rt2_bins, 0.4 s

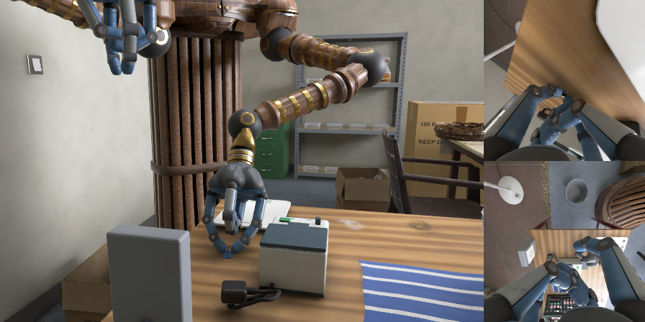R 583 -458 1144, 0 0 -100, 0 100 0, 0, tips 0 35 115, 38 0 179, 0 -7 139, -38 0 179. L 635 -269 778, 43 -38 -82, -61 55 -57, 0, tips 0 -35 115, 18 -2 179, 0 6 139, -10 -1 178. Camera 1287 -630 1112, -84 50 -20, 51 86 0

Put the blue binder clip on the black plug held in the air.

0 128 128 128 128 128 128 255 128 128 128 128 128 128 128 128 128 128 128 128 128 128 134 128 128 128 255 128 128 126 127 127 128 128 127 129 129 129 128
